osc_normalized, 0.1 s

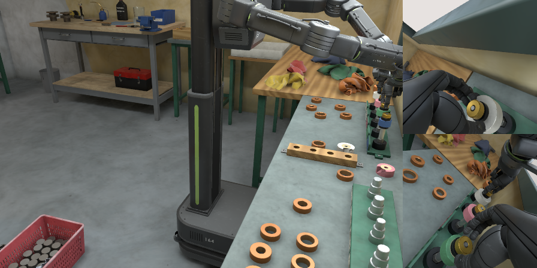R 610 -54 142, 0 0 -100, -3 100 0, 31, tips 13 17 105, 20 61 105, 5 61 105, -8 34 55, -18 33 50. L 609 144 140, -1 -1 -100, -39 -92 1, 32, tips 12 -17 105, 20 -61 106, 5 -62 105, -9 -34 55, -18 -33 50. Base. Camera 442 -1351 563, -35 83 -43, 92 39 0

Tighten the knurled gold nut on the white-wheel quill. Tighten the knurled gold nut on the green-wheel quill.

[0.001, 0.002, -0.003, 0.000, 0.000, 0.000, 0.22, 0.000, 0.000, 0.000, 0.000, 0.000, 0.000, 0.000, 0.000, 0.000, 0.000, 0.000, 0.000, 0.000, 0.000, 0.000, 0.003, 0.002, -0.006, 0.000, 0.000, 0.000, 0.20, 0.000, 0.000, 0.000, 0.000, 0.000, 0.000, 0.000, 0.000, 0.000, 0.000, 0.000, 0.000, 0.000, 0.000, 0.000, 0.000, 0.000, 0.000]
